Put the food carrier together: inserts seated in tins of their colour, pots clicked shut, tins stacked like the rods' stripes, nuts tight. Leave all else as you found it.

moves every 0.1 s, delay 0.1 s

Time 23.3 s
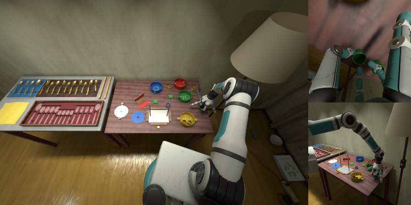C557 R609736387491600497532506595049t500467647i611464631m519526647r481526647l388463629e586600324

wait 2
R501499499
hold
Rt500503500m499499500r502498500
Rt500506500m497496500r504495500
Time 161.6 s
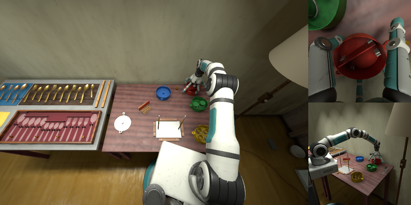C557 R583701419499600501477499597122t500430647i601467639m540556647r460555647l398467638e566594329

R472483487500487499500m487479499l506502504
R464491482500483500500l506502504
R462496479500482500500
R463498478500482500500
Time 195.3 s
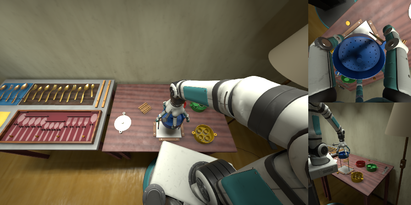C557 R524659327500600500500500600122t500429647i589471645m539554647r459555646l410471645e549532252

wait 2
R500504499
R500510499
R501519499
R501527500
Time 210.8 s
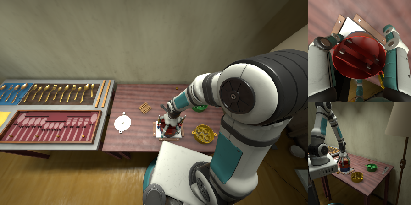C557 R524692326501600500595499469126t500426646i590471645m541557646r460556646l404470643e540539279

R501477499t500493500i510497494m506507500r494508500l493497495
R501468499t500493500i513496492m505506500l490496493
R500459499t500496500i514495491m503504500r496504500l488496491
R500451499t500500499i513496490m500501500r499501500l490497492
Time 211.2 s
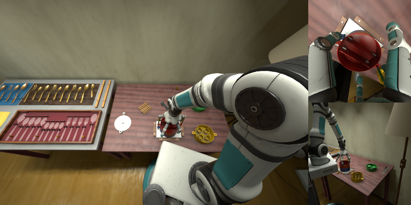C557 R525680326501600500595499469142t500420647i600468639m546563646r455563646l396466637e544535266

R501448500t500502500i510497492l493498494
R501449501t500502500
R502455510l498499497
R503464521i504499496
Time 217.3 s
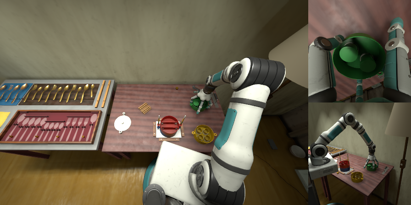C557 R591700378500600500600500493122t500429647i602467639m540555646r460555647l399467639e571564311

R500456499
R499450499i499500501l504501502
R499447497l505502503
R498446497l506502503
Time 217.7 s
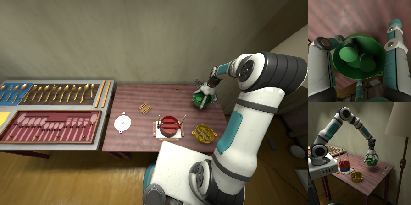C557 R591679378500600500600500493122t500429647i600468640m540555646r460555647l404469642e567553301

R497447497
R496447496m486480499l504501502
R495447494500501500500l504501502
R493447492
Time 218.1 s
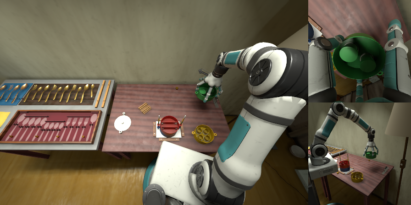C557 R589656377500600501600500492122t500429647i600467640m540555646r460555647l409470644e564545290

R489449489499501500500
R484453486499502500500
R474467479500503500500
R465482471500504501500
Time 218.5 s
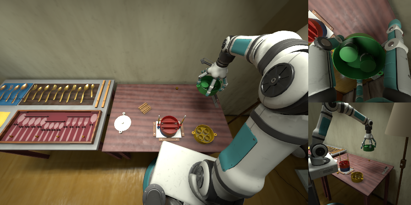C557 R581637370500600500599500489122t500429647i600467640m540555646r460555647l411471645e558538277

R461492468500504501500
R460497467500504500500
R459499467499504500500
R459499466499504501500
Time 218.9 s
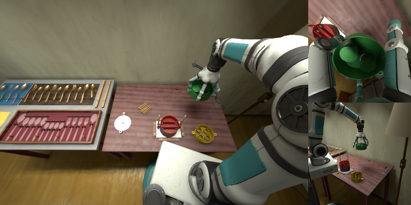C557 R563635356501600500599499483122t500429647i600467640m540555646r460555647l411471645e553534262

R459499466500505501500
R459499466500505501500
R459499467500504501500
R459499467500504501500
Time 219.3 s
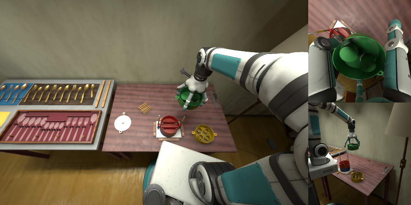C557 R544635342500600501597500476122t500429647i600467640m540555646r460555647l411471645e551532248

R459500467499504501500
R461504468499504501500
R469519474500503501500
R478533482500502501500
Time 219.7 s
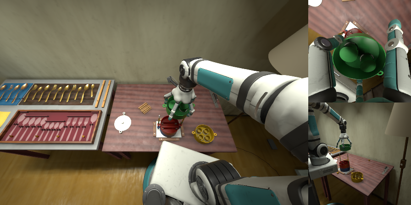C557 R527639329500600501596500470122t500429647i600467640m540555646r460555647l411471645e553532240

R489537491
R497533498
R501523500
R501513499500501500500i499500500r513479499
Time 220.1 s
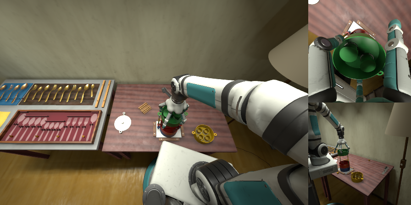C557 R524653326500600500595500470122t500429647i600467640m540555646r460555647l411471645e551532247

R501505499
R501501499i498501501
Ri496502502r514480498
Ri495502503
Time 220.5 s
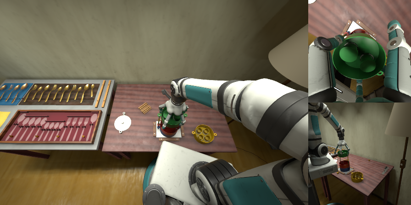C557 R524655326500600500595500469122t500429647i597468641m540555646r460554647l411471645e551532248

hold
Ri495501502
hold
hold
R501502500500499500500i498501501
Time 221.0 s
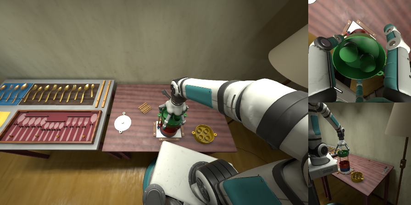C557 R524655326500600500595500469122t500429647i590470644m540555646r460554647l411471645e551532248

R501505500
R501506499
R501507499
R501507499
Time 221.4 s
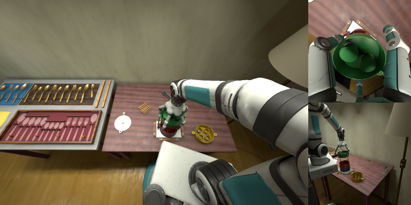C557 R524658326500600500595500470122t500429647i589471645m540555646r460554647l411471645e550532250

R501505499
R501502500
hold
hold
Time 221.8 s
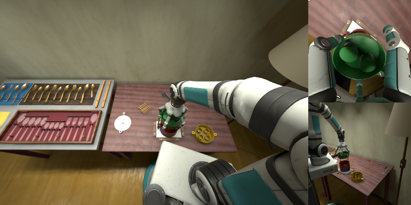C557 R524660326500600500595500470122t500429647i589471645m540555646r460554647l411471645e549532251

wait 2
R501503499
R501508499
R501515499
R501521500
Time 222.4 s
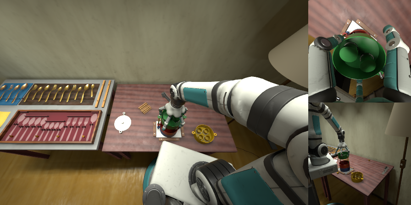C557 R524663326500600500595500470122t500429647i589471645m540555646r460554647l411471645e548533255

R501527499
R501529499
R500524499
R500518499
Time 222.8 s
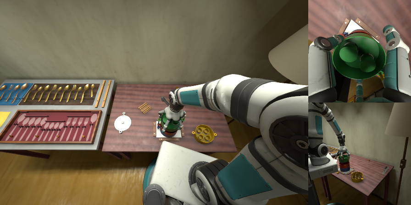C557 R524675326500600500595500470122t500429647i589471645m540555646r460554647l411471645e545534265

R501512499
R501506499
R501502499
hold
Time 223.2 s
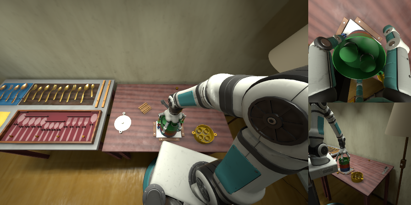C557 R524680326500600500595500470122t500429647i589471645m540555646r460554647l411471645e544535268

hold
R501500499t500513500m493489500r507490500
R501501499t500501500m500500501r500500501
Rt500499500m500501500r500501500
R500500500m500501500r500501500
R500495499t500500501m500501500r500501500
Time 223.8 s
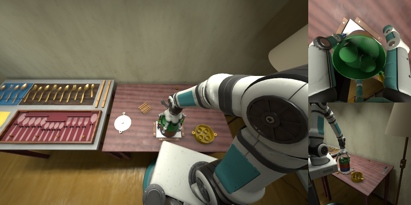C557 R524680326500600500595500470126t500427646i589471645m541557646r459556647l411471645e544535269

R501487499t500499500m501500500r499500500
R501477499t500496500i502499499m503504500r497504500l498500499
R501468499t500492500i512496493m505506500r495507500l488496493
R501458499t500494500i513496492r496506500l482494489
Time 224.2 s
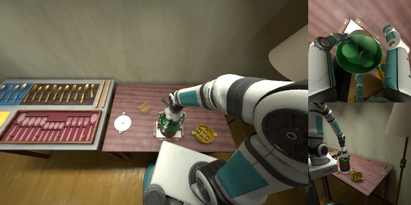C557 R524671326500600500595500470134t500423647i592470644m544560647r456560647l408470644e547533260

R502452501t500498500i513496492l482494488
R508457506t500502500i511496492l488496491
R517469513499499500500i509497494l493498494
R530492518i508498494l496499496
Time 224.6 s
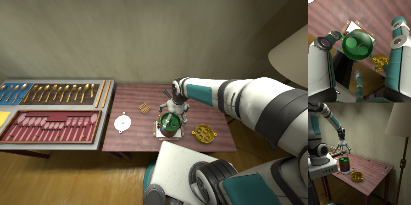C557 R528653329500600500595500470140t500421647i607465634m546563647r454563647l390464632e551532249

R540512518500499500500i505498496l497499497
R544523508500500500500
R546526497500502499500
R546526489501503499500i501500499
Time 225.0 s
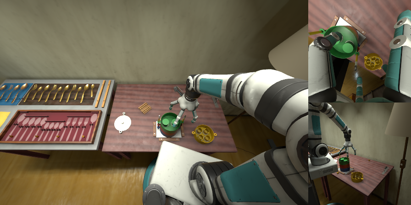C557 R546661333499600499595500470140t500422647i612463630m546563647r454563647l388464629e551533255

R545527485501503499500
R544527482500503499500
R543528482500503499500
R542528482501503499500i502499498
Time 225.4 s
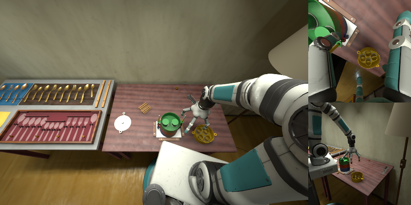C557 R566673327499600500594501465140t500422647i611464631m546563647r454563647l387463629e554533261

R541530480500502499500
R538532479500502499500
R533534479i501500499
R525532482500501499500
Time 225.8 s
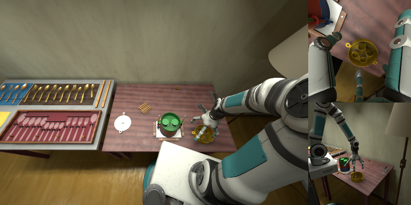C557 R582687318499600500593501462140t500422647i613463629m546563647r454563647l387463629e562536271

R516529487
R507522493
R502514497
R500506499i502499498
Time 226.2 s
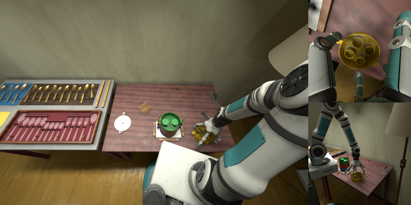C557 R586697315500600500592500462140t500422647i611464631m546563647r454563647l387463629e568541280

hold
hold
hold
hold
R500504499t500498500m501502500r499502500
